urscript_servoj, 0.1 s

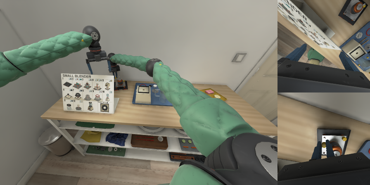R joints 89 17 -96 42 -86 85 -154, 1078 -192 100, -1 0 -100, -1 -100 0, 15. L joints 95 20 -79 90 -86 103 -109, 799 -54 320, 0 0 -100, 0 -100 0, 110. Torso joints 705. Base. Camera 148 -36 596, 71 -34 -62, -42 -91 1
servoj([1.5553, 0.3032, -1.6770, 0.7400, -1.5012, 1.4798, -2.6922]) # right
rq_move(221) # right
servoj([1.6560, 0.3484, -1.3771, 1.5729, -1.4996, 1.7908, -1.9022]) # left
rq_move(0) # left
set_torso([0.705])
set_base([0.000, 0.000, 0.0000])

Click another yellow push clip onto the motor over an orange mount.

servoj([1.5312, 0.3001, -1.6817, 0.7326, -1.5119, 1.4507, -2.6936]) # right
rq_move(233) # right
servoj([1.6560, 0.3492, -1.3768, 1.5743, -1.4995, 1.7905, -1.9016]) # left
set_base([0.000, 0.000, 0.0007])
